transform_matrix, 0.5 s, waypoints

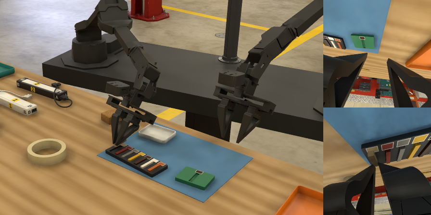R 558 -66 34, 58 -18 -79, 26 96 -2, 7. L 536 236 116, 51 -11 -85, 28 96 4, 40. Camera 1523 501 657, -82 -37 -43, -43 90 3
right matrix: -0.770 0.262 0.582 0.558 0.194 0.965 -0.177 -0.066 -0.608 -0.023 -0.793 0.034; gripper: 0.007
left matrix: -0.813 0.284 0.509 0.536 0.264 0.958 -0.113 0.236 -0.520 0.042 -0.853 0.116; gripper: 0.040

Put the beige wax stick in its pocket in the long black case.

right matrix: -0.776 0.256 0.577 0.562 0.187 0.966 -0.178 -0.065 -0.603 -0.030 -0.798 0.025; gripper: 0.002
